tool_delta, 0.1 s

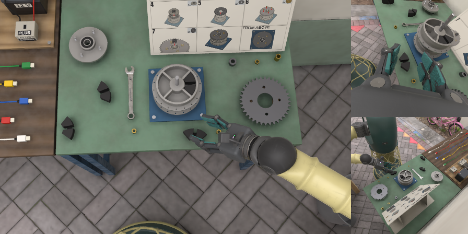R 79 1020 232, -67 64 39, 50 0 86, 55. Camera 1115, 0 97 26, 100 0 0

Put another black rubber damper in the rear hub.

R496500507501500499496
